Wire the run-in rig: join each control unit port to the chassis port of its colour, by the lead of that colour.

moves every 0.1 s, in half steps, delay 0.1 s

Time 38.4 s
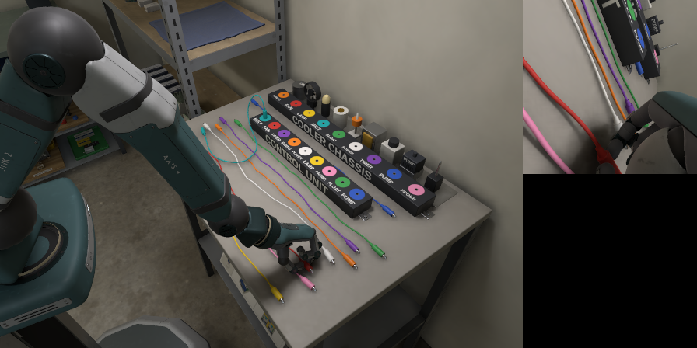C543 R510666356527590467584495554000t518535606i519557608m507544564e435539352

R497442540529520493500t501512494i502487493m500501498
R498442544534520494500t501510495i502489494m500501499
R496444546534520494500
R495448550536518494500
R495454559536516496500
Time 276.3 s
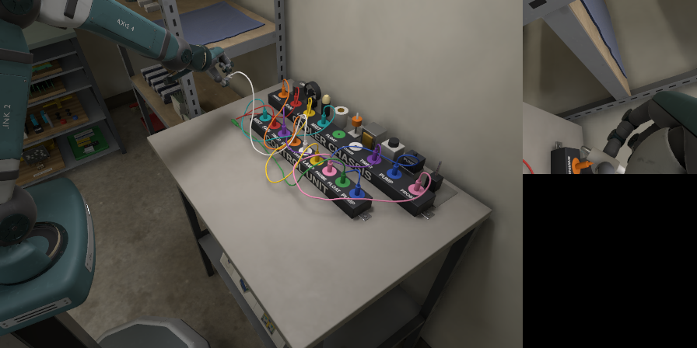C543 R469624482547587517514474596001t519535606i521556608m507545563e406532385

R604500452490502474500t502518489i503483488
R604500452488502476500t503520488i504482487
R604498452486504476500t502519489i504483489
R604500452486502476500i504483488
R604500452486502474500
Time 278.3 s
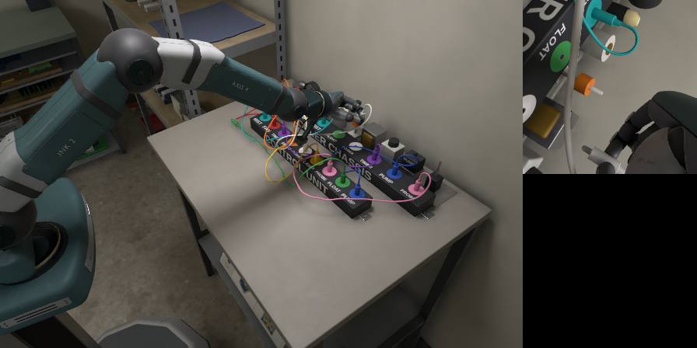C543 R556635444591539485512508599000t518535606i519556608m507546562e443560385

R500512500m500500501
R500532500
R502552500
R502566500
R502562500
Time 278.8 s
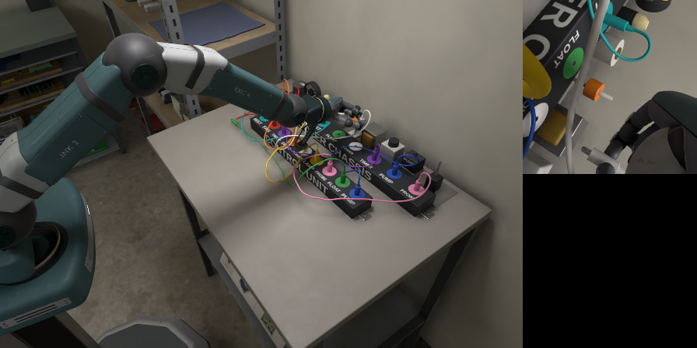C543 R556641444591539485512508599001t518535606i519556608m507546562e445563386

R500548500
R500532500
R498520500
R498510500
R493504497
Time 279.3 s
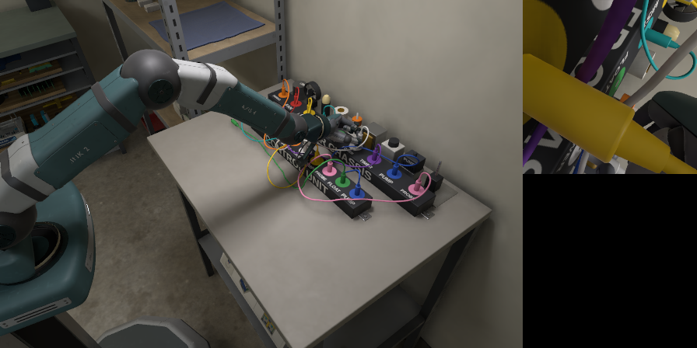C543 R556652444591539485513508599001t518535606i519556608m507546562e448570388

R491504496t501511494i502488493
R491506496t502514493i503486492
R493506497t502516492i503484490
R496506499t502518490i502482488
R498506498t502520488i504481486
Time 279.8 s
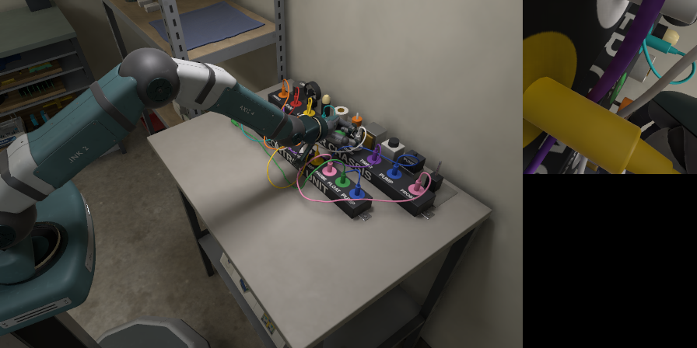C543 R554653443591539486512508599000t518535606i519556608m507546562e447569388

R497510495t503521487i505479485
R496510493
R496508493
hold
hold
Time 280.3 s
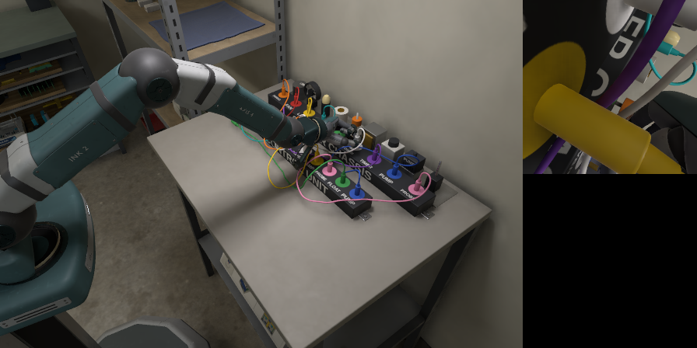C543 R554653443591539486513507599000t517536606i518556609m507546562e447569388

R497512495
R497516495
R496518493
R496520493
R497524495
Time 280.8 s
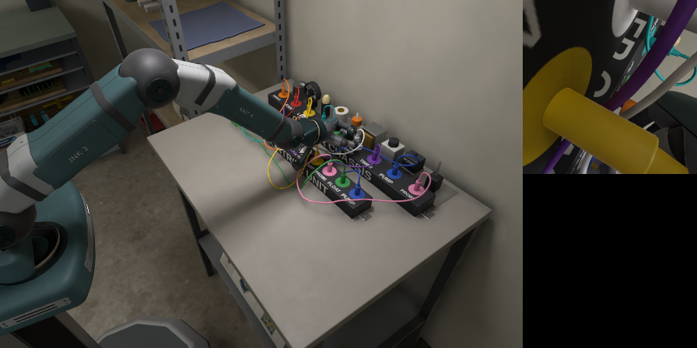C543 R554654442591538486513507599000t517536606i518556609m507546562e448569388

R499524494
R497524495
R497528495
hold
hold
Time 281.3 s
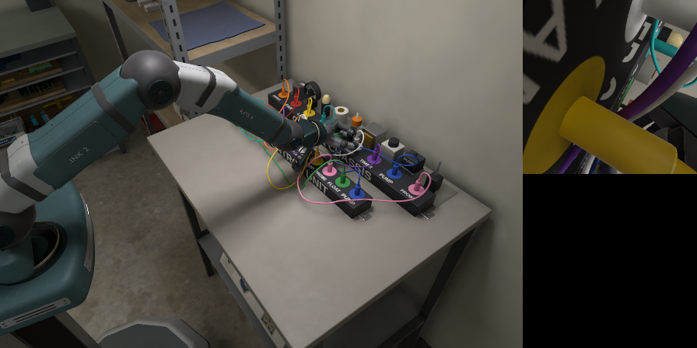C543 R554655442591538486513507599000t517537606i518557609m507546562e448570388

hold
R499516496t502511494i503488493
R500506498t501500500i500499500
R498504500t500498500i500502500
Rt499496500i499503500
Rt499492501i498509499m500499503
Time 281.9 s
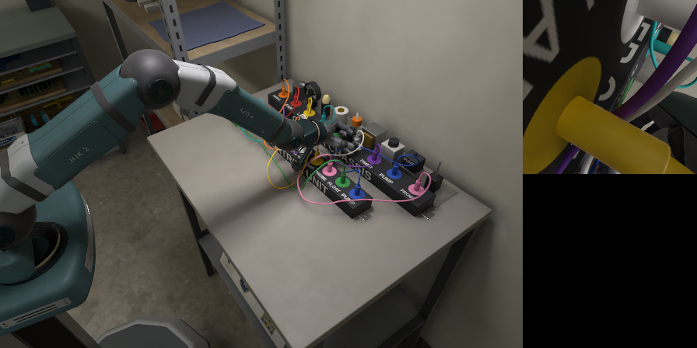C543 R553655442591539485513507599003t517535606i518559610m507546562e448570388

Rt500491501i499509498m500498507
R502500500t500496500i499506498m500498507
R500496500t501500500i500501499m500499507
R492476500i500498500m500500505
R482450502500498498500m500500504
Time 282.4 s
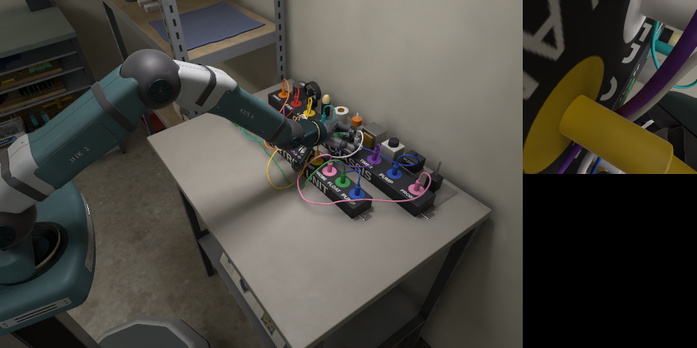C543 R553655442591539485512508599012t517528607i517567608m507543571e448570388

R482422504
R486404503
R487398505505500505500
R479406509508502510500
R469436515516506517500
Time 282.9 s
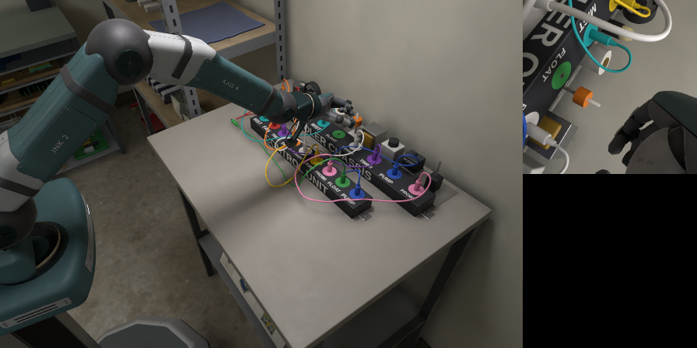C543 R549633443590541487512506599011t518529607i517565608m507543574e440556385

R459470519522508524500
R454490523525510527500
R450496526525510527500
R449496528525510527500
R449496528525510527500
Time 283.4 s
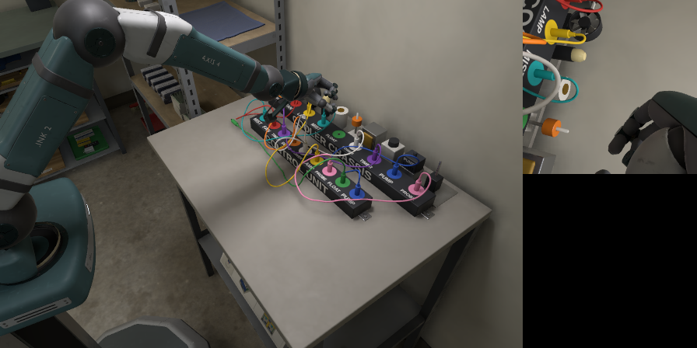C543 R537627449578561491519490598011t518529607i517565608m507543574e433547383

R449498528523512530500
R447498526523512530500
R445498529523512530500
R445496529523512528500
R445498529521512530500
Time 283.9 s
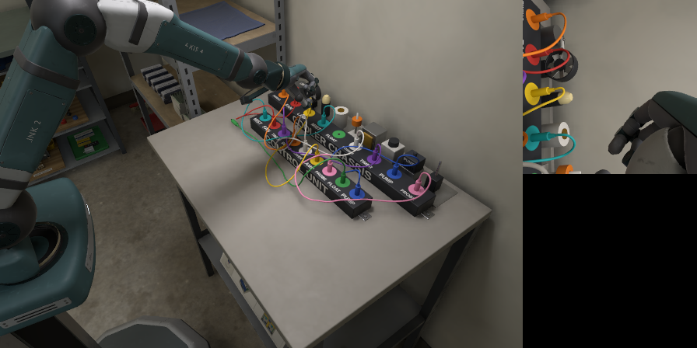C543 R523627456559580498534477591011t518529607i517565608m507543574e427542384

R443496529521514530500
R443498529519514531500
R441498530519514529500
R442498532519514529500
R442498532519516531500
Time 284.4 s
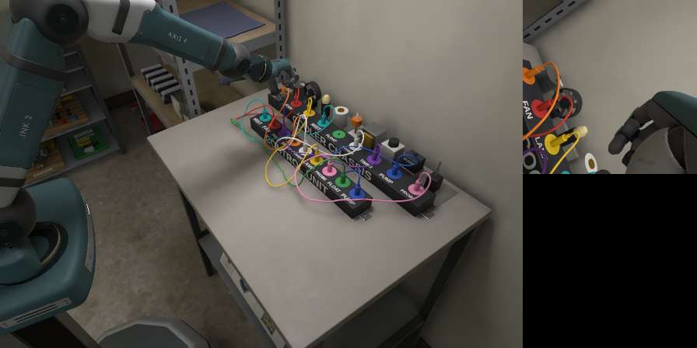C543 R507627464537593508552472581011t518529607i517565608m507543574e421538384

R442500532517516531500
R441500530517516531500
R441500530515516529500
R441500530515518529500
R440502532515518531500
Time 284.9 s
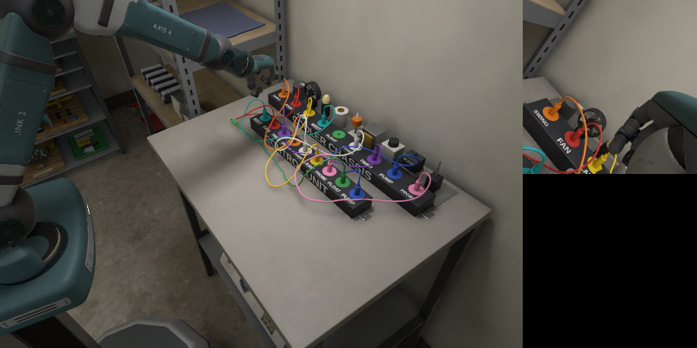C543 R491627472513597519570478568011t518529607i517565608m507543574e416536385

R438510533513518532500
R436526533513518530500
R436546533512518528500
R445570529510514524500
R456584522506510517500
